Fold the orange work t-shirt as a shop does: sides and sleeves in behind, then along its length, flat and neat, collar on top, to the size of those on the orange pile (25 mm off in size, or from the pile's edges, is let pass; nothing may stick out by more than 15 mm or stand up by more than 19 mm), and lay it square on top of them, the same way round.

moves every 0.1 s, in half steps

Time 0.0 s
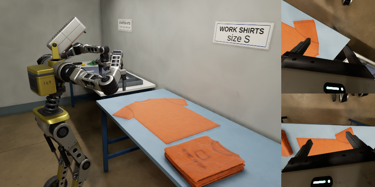C520 R464612566500600500429500570110e459586500 L431616643500600500429500570110e369566680

hold
E490498
E465494
E431488
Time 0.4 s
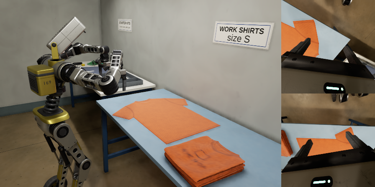C520 R464612566500600500429500570110e459586500 L431616643500600500429500570110e369566680

E401483
E385480
E386480
E406483
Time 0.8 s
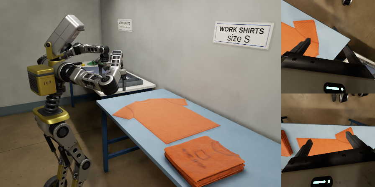C520 R464612566500600500429500570110e459586500 L431616643500600500429500570110e369566680

E440489
hold
hold
hold
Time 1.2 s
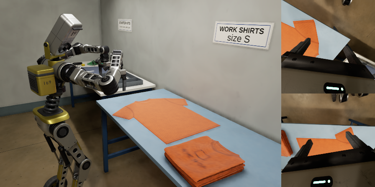C520 R464612566500600500429500570110e459586500 L431616643500600500429500570110e369566680

hold
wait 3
B500500497
B500500492
B500500486
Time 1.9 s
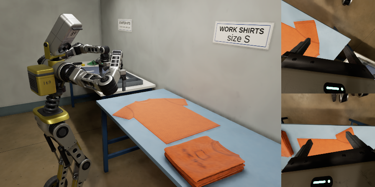C520 R464612564500600500430500571110e459586499 L432616642500600500430500571110e370566680

B500500480
B500500474
R499500498 B500500468
B500500462
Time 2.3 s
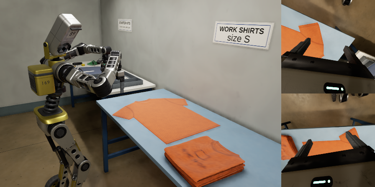C520 R462612555500600500436500577110e452585491 L437616635500600500436500577110e378566678

L501500497 B500500456
B500500451
B500500447
B500500442
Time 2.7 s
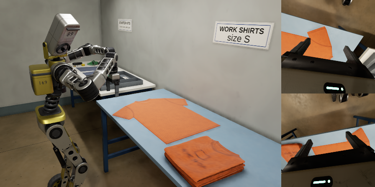C520 R457612538500600500449500586110e438585477 L445616621500600500449500586110e393566674

B500500437
B500500433
B500500430
R499500498 B500500427
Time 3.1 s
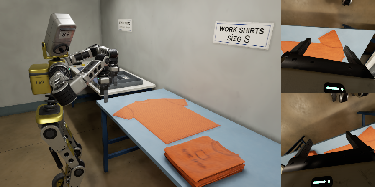C520 R447612518500600500468500595110e416585462 L452616601500600500468500595110e411566664

B500500424
B500500421
B500500419
B500500418
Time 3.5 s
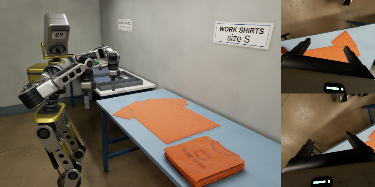C520 R429612497500600500491500600110e386585451 L455616577500600500491500600110e430566647

B500500417
B500500416
B500500415
B500500416
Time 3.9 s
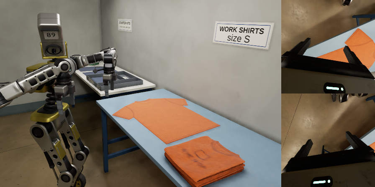C520 R406612480500600500517500599110e353585446 L451616551500600500517500598110e446566626

B500500417
B500500418
B500500419
B500500421
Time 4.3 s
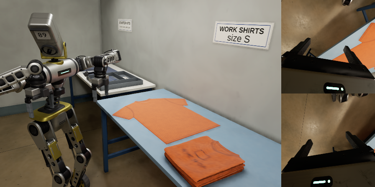C520 R380612470500600500541500591110e320585451 L441616527500600500541500591110e455566601

B500500423
B500500426
B500500430
B500500433
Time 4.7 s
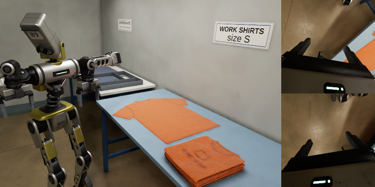C520 R356612467500600500560500580110e292585462 L428616509500600500560500580110e457566578

B500500437
B500500442
B500500446
B500500451
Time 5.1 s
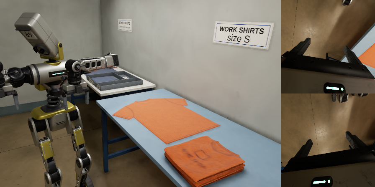C520 R336612468500600500573500568110e272585475 L415616497500600500573500568110e456566559

B500500456
R502500499 B500500462
B500500468
B500500473
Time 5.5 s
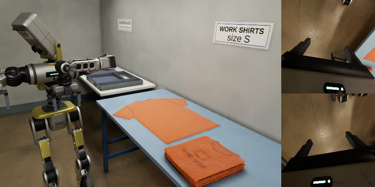C520 R325612471500600500580500559110e261585485 L406616491500600500580500559110e453566547

B500500479
B500500485
R502500499 L503500501 B500500491
B502500497
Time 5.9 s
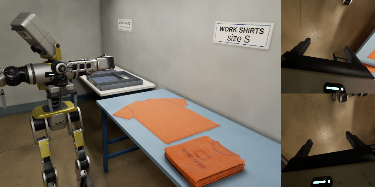C520 R320612472500600500583500556110e256585490 L402616489500600500583500556110e451566542

B509500500
B522500500
B536500500
B548500500
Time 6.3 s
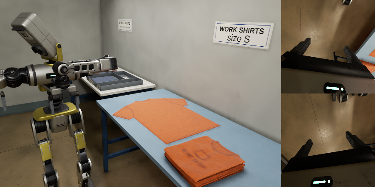C520 R327612463500600500583500556110e261586482 L409616480500600500583500556110e456566535

B556500500
B560500499
B560500499
B557500499
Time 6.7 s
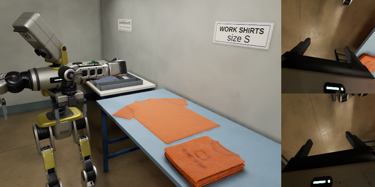C520 R342612441500600500583500556110e276586461 L424616458500600500583500556110e471566514

B550500500
B541500500
B529500500
B515500500
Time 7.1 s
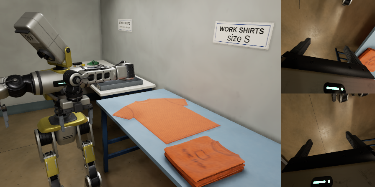C520 R351612427500600500583500556110e286586446 L433616444500600500583500556110e481566498

B504500502
B499500508
B499500516
B500500526
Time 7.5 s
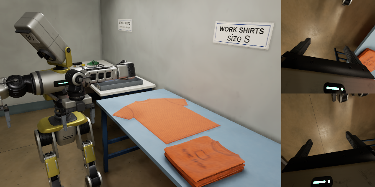C520 R354612426500600500581500559110e289586443 L435616446500600500581500559110e482566500

B501500534
L503500501 B501500542
R503500501 B500500550
B500500557
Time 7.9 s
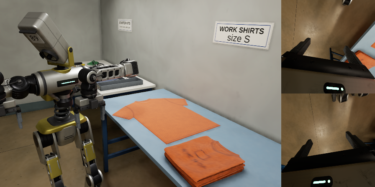C520 R369612423500600500572500569110e301586431 L447616454500600500572500569110e486566512

B500500562
B500500568
B500500573
L500500502 B500500576
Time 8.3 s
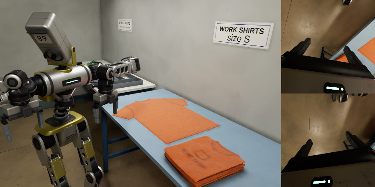C520 R393612423500600500556500583110e324586416 L463616469500600500556500583110e488566534

B500500578
B500500580
B500500581
B500500581
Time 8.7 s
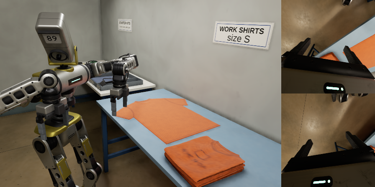C520 R420612428500600500534500594110e354586405 L476616491500600500534500594110e485566559

B500500579
B500500577
B500500574
B500500570
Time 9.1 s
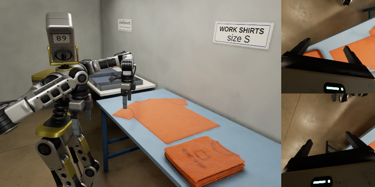C520 R443612439500600500511500599110e385586402 L483616513500600500511500599110e476566582

B500500564
B500500558
B500500552
B500500546
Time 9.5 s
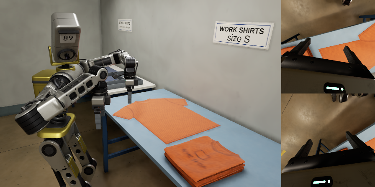C520 R458612451500600500494500600110e409586404 L485616530500600500494500600110e465566598

B500500538
B500500529
R499500497 L499500497 B500500520
B500500511
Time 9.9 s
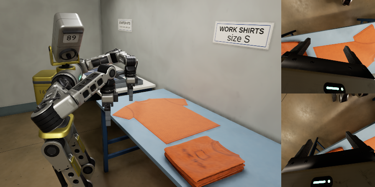C520 R465612457500600500486500599110e421586407 L485616538500600500486500599110e459566605

R498500499
hold
hold
hold
hold
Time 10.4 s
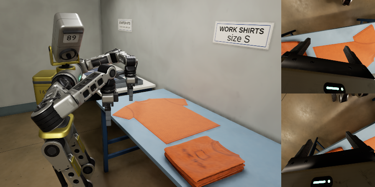C520 R465612457500600500486500599110e421586407 L485616538500600500486500599110e459566605

E513503
E539507
E573513
E604518
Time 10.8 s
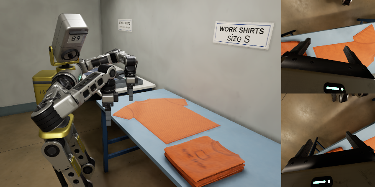C520 R465612457500600500486500599110e421586407 L485616538500600500486500599110e458566605

E623522
E627523
E615520
E588515
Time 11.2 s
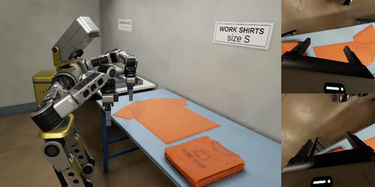C520 R465612457500600500486500599110e421586407 L485616538500600500486500599110e458566605

E552509
hold
hold
hold
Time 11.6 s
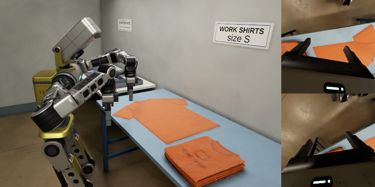C520 R465612457500600500486500599110e421586407 L485616538500600500486500599110e458566605

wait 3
B500500501
B500500510
B500500525
L500500502 B500500542
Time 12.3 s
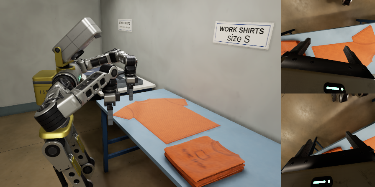C520 R467612460500600500482500598110e425585408 L484616542500600500482500598110e456566608

R502500502 B500500554
R502500502 L500500502 B500500563
R500500502 L500500502 B500500567
B500500566
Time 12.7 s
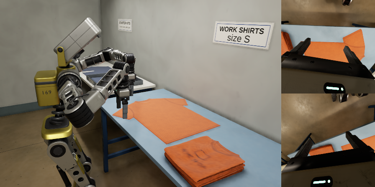C520 R479612476500600500465500594110e448586418 L481616560500600500464500593110e441566620

B500500560
B500500551
B500500537
L500500498 B500500521
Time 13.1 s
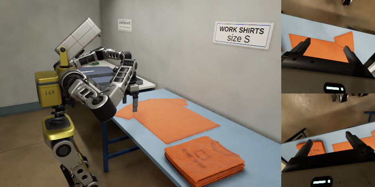C520 R487612492500600500450500587110e465586430 L476616575500600500450500587110e427566628

R501500498
R499500496 L501500496
R499500498
hold
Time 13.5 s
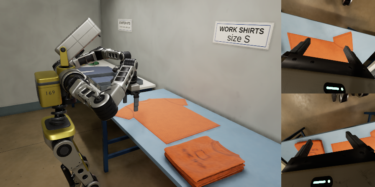C520 R487612493500600500449500586110e465585430 L475616576500600500449500586110e426566628

hold
hold
hold
R514504508500504500460 L497506510500508500460
R528510519500508500460 L492514521500514500460
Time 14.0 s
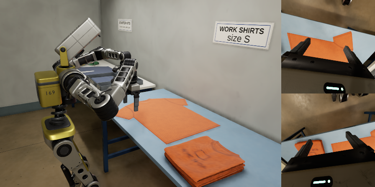C520 R488612493500600500450500587105e467587431 L475617576500600500451500587099e425567629

R537514523500508500460e536528527 L492518529500518500460
R539516524500510500476e528514525 L489520530500522500480
R543516525500512500500e529514527 L487522532500524500500
R544520527500512500500e530514532 L488524534500526500500
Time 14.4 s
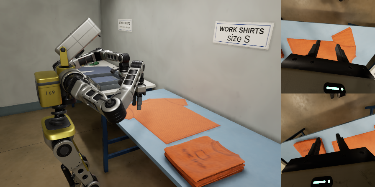C520 R497616499499600500457500590050e475592438 L473621583500600500466500594050e422570634

R548522529501514498500e526510531 L488526534499528502500
R548524529501514498500e525504530 L487528536500528500500
R547528531500514500500e523498528 L487530536500530500500
R549530531500516500500e523500528 L485532537500532500500
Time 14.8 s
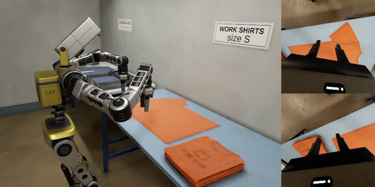C520 R507621505499600500467500594050e480594444 L470627591500600500487500599050e417574640

R551532532501516498500e523504530 L487534538500532500500
R550534529501516498500 L487536536500534500500
R548536529501518498500 L487536536500534500500
R545540530500518500500 L485540535502534501500
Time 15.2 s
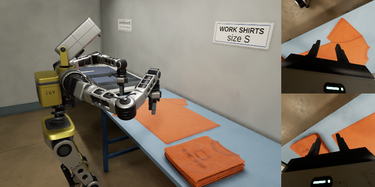C520 R518629512500600500479500598050e485596452 L467635599500600500513500599050e412579646

R545542530500518500500 L488542534502536501500
R544544527501518498500 L489542532500536500500
R540546526501518498500 L487542532500536500500
R537548523500516500500 L487544530500536500500
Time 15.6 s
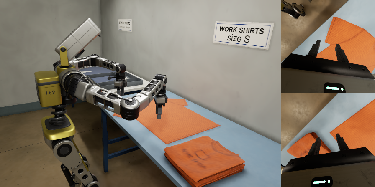C520 R528638518500600500493500600050e489600460 L464644606500600500539500592050e407584650

R537548523500516500500 L490546528500536500500
R535550523501518498500 L490546526500536500500
R531552522501518498500 L489544524500534500500
R528552519501516498500 L489544522500534500500
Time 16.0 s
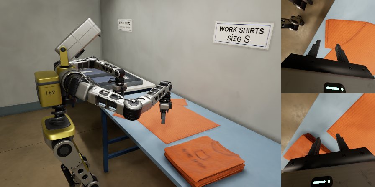C520 R536650523499600500506500600050e491604467 L462654612500600500563500578050e403589652

R526552518501516498500 L492546521500534500500e488510507
R523552515500516500500 L492544519500532500500e491514504
R521550514500516500500 L493542517500530500500e491516504
R519550514501514498500 L494542515500528500500
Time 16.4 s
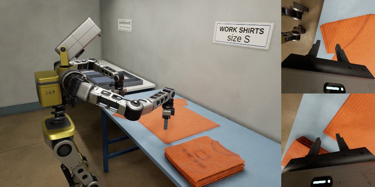C520 R541661526500600500519500598050e492608473 L460664616500600500580500560050e401592653

R514550510500512500500 L495542511500528500500
R514546510500512500500 L495538509501526498500
R512544508501512498500 L495536509501524498500
R508540507501512498500 L495534509500522500500
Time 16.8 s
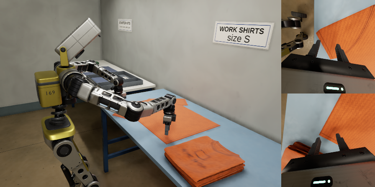C520 R544672529500600500528500596050e492612479 L459673618500600500590500543050e400596653

R508536507500510500500 L496530507500520500500
R507532506500508500500 L496526505500516500500
R503520503 L497514503500510500500
L500504500
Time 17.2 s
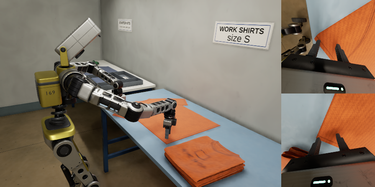C520 R545678530500600500533500594050e492614482 L458678620500600500595500531050e399599653

hold
hold
R500506500 L500506500
R501512498 L501512498
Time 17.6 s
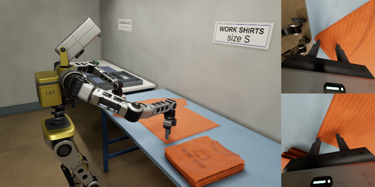C520 R545679530500600500533500594050e492614482 L458679620500600500595500531050e399599653

R501518498 L501518498
R501518498 L501520498500498500500
R500516500498502499500 L501518498
R500514500 L501514498
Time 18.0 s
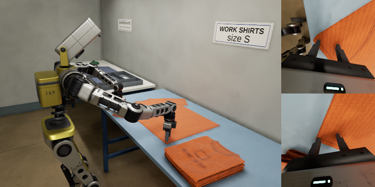C520 R545683529500600499534501594050e491616483 L459683619500600500595500532050e400601652

R498510499500500500500
hold
L500500500
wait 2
R501502498 L500502500
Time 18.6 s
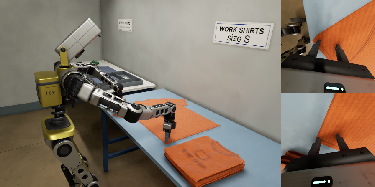C520 R545684529500600500534500594050e491616483 L458684619500600500595500532050e400602652

R501506498 L500504500
R500508500 L500504500
R499508502 L500504500
R500508500 L500504500
